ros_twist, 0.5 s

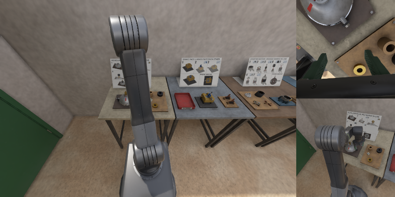R 532 63 1001, 0 0 -100, 83 -56 0, 75. Camera -87 -1 1537, 71 -1 -71, -1 -100 0

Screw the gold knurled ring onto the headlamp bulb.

twist: {linear: {x: -0.057, y: -0.202, z: -0.032}, angular: {x: 0.01, y: 0.01, z: 1.23}}
gripper: {position: 0.075}
